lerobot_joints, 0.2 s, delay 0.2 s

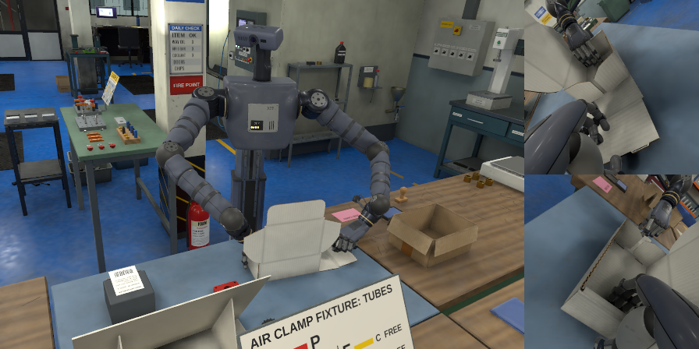R joints 69 28 -98 68 115 -51 -74, 536 -87 19, 1 -4 -100, -14 99 -4, 56, tips 15 12 124, 21 84 125, 4 82 125, -12 81 121, -28 83 109. L joints 36 53 -57 83 102 -52 -69, 493 248 11, 2 -8 -100, -25 97 -8, 24, tips 17 -19 107, 16 -73 108, 6 -44 75, -10 -40 66, -21 -39 60. Torso joints 814. Base. Camera 1613 -344 851, -89 21 -41, 20 98 6
{"right_j1.pos": 68.8, "right_j2.pos": 28.1, "right_j3.pos": -98.1, "right_j4.pos": 68.1, "right_j5.pos": 115.3, "right_j6.pos": -50.8, "right_j7.pos": -74.3, "right_grip.pos": 58, "right_thumb_x.pos": 15.0, "right_thumb_y.pos": 12.3, "right_thumb_z.pos": 124.4, "right_index_x.pos": 21.3, "right_index_y.pos": 83.8, "right_index_z.pos": 125.2, "right_middle_x.pos": 3.7, "right_middle_y.pos": 81.7, "right_middle_z.pos": 125.0, "right_ring_x.pos": -12.3, "right_ring_y.pos": 81.4, "right_ring_z.pos": 121.5, "right_little_x.pos": -27.7, "right_little_y.pos": 83.4, "right_little_z.pos": 109.4, "left_j1.pos": 36.5, "left_j2.pos": 52.6, "left_j3.pos": -57.2, "left_j4.pos": 83.2, "left_j5.pos": 101.6, "left_j6.pos": -52.4, "left_j7.pos": -69.1, "left_grip.pos": 25, "left_thumb_x.pos": 16.5, "left_thumb_y.pos": -19.3, "left_thumb_z.pos": 106.9, "left_index_x.pos": 16.5, "left_index_y.pos": -72.7, "left_index_z.pos": 108.0, "left_middle_x.pos": 6.1, "left_middle_y.pos": -43.5, "left_middle_z.pos": 74.6, "left_ring_x.pos": -9.7, "left_ring_y.pos": -40.1, "left_ring_z.pos": 66.0, "left_little_x.pos": -21.4, "left_little_y.pos": -38.9, "left_little_z.pos": 59.5, "t1.pos": 813.6, "forward.pos": 0.0, "left.pos": 0.0, "turn_left.pos": 0.0}

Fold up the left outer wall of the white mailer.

{"right_j1.pos": 68.1, "right_j2.pos": 26.7, "right_j3.pos": -99.2, "right_j4.pos": 66.2, "right_j5.pos": 114.3, "right_j6.pos": -50.4, "right_j7.pos": -74.1, "right_grip.pos": 68, "right_thumb_x.pos": 15.2, "right_thumb_y.pos": 11.9, "right_thumb_z.pos": 124.5, "right_index_x.pos": 21.3, "right_index_y.pos": 96.8, "right_index_z.pos": 125.2, "right_middle_x.pos": 3.2, "right_middle_y.pos": 86.9, "right_middle_z.pos": 127.1, "right_ring_x.pos": -12.2, "right_ring_y.pos": 81.4, "right_ring_z.pos": 121.5, "right_little_x.pos": -27.7, "right_little_y.pos": 83.6, "right_little_z.pos": 109.4, "left_j1.pos": 39.1, "left_j2.pos": 52.5, "left_j3.pos": -57.4, "left_j4.pos": 86.7, "left_j5.pos": 99.6, "left_j6.pos": -53.6, "left_j7.pos": -63.1, "left_grip.pos": 8, "left_thumb_x.pos": 17.5, "left_thumb_y.pos": -29.3, "left_thumb_z.pos": 102.9, "left_index_x.pos": 16.2, "left_index_y.pos": -72.7, "left_index_z.pos": 108.0, "left_middle_x.pos": 6.1, "left_middle_y.pos": -43.6, "left_middle_z.pos": 74.6, "left_ring_x.pos": -9.7, "left_ring_y.pos": -40.1, "left_ring_z.pos": 66.0, "left_little_x.pos": -21.3, "left_little_y.pos": -38.9, "left_little_z.pos": 58.9, "t1.pos": 812.6, "forward.pos": 0.0, "left.pos": 0.0, "turn_left.pos": 0.0}
